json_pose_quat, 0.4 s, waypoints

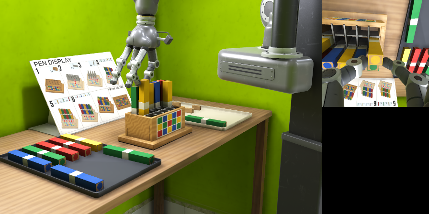R 442 235 221, 4 6 -100, -37 93 4, 24, tips 0 -25 176, 30 105 171, 0 22 178, -30 105 171. Base. Camera -644 863 433, 82 -53 -24, -54 -84 0
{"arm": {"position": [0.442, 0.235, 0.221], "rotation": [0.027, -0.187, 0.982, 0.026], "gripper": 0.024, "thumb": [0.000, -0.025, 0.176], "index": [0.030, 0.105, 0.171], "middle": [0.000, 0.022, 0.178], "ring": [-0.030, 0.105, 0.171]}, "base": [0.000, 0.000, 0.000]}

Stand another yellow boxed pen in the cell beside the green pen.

{"arm": {"position": [0.444, 0.236, 0.197], "rotation": [0.031, -0.187, 0.982, 0.026], "gripper": 0.009, "thumb": [0.000, -0.022, 0.175], "index": [0.030, 0.106, 0.170], "middle": [0.000, 0.017, 0.177]}}
